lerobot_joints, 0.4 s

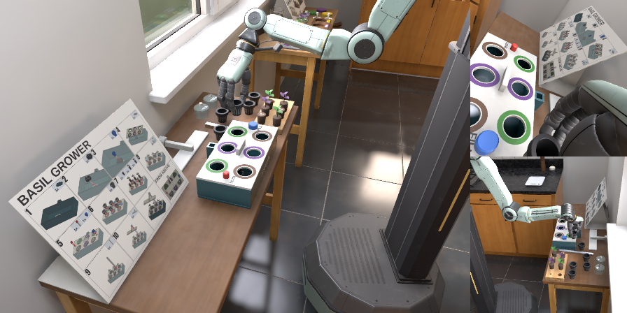R joints 19 15 86 34 -88 -68, 596 -49 150, 0 -1 -100, 61 79 -1, 42, tips 20 24 149, 30 85 150, 8 85 149, -13 50 69. Torso joints 822. Base. Camera 539 1018 730, 5 -80 -60, -100 -5 -1
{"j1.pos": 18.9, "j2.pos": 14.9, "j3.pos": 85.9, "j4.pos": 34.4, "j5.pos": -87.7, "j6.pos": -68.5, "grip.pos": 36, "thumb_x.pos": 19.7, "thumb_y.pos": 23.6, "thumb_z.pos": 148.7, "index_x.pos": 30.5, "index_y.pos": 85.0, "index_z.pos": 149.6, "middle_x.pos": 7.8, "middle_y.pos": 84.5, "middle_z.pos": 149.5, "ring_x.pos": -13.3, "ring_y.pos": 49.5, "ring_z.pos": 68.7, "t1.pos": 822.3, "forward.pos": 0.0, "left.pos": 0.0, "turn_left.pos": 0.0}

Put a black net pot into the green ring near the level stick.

{"j1.pos": 7.8, "j2.pos": 15.4, "j3.pos": 86.4, "j4.pos": 33.1, "j5.pos": -84.9, "j6.pos": -62.7, "grip.pos": 23, "thumb_x.pos": 20.4, "thumb_y.pos": 33.1, "thumb_z.pos": 146.8, "index_x.pos": 30.0, "index_y.pos": 80.8, "index_z.pos": 148.9, "middle_x.pos": 7.8, "middle_y.pos": 79.4, "middle_z.pos": 148.3, "ring_x.pos": -13.3, "ring_y.pos": 51.4, "ring_z.pos": 68.1, "t1.pos": 822.3, "forward.pos": 0.0, "left.pos": 0.0, "turn_left.pos": 0.0}
